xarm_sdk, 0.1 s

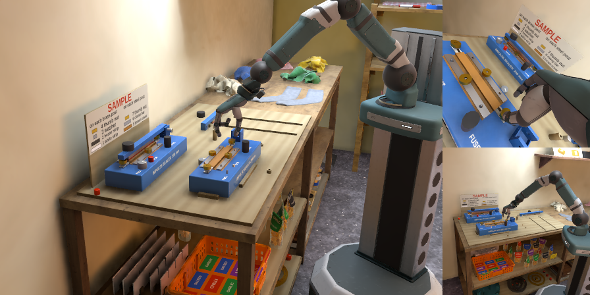R 616 -304 120, 9 11 -99, 75 -66 0, 25, tips 15 19 124, 15 75 126, 7 44 74. Base. Camera 1691 870 701, -62 -69 -37, -75 66 1
arm.set_servo_cartesian([615.6, -304.0, 119.7, -179.7, -7.9, 48.9])
arm.set_gripper_position(222)
arm.move_thumb(15.3, 19.1, 124.2)
arm.move_index(15.3, 74.7, 125.7)
arm.move_middle(6.6, 43.6, 73.8)
base.move(0.0, 0.0, 0.0)

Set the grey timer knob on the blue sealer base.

arm.set_servo_cartesian([634.2, -311.5, 121.6, -178.9, -3.4, 55.4])
arm.set_gripper_position(227)
arm.move_thumb(15.7, 18.7, 124.2)
arm.move_index(15.4, 74.9, 125.7)
arm.move_middle(6.6, 43.6, 73.9)
